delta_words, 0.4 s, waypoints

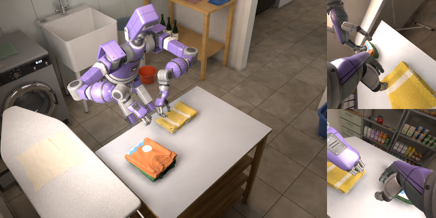R -143 1145 1190, 16 97 19, 77 0 -63, 36, tips 15 21 124, 21 72 126, 4 73 125, -12 73 122. L -27 1181 1277, 39 90 -17, 66 -14 74, 31, tips 15 -23 124, 21 -70 125, 4 -70 125, -13 -70 122. Base. Camera 2102, -2 67 74, 100 3 0

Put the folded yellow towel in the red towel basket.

R right 8 away 6 tipnear 2 cw 1 tipleft 2 open 1t500500500m500500500r500500500 L right 15 up 10 away 20 tipnear 1 ccw 14 tipleft 6 open 1t500500500i500500500m500499500r500500500 B500500500
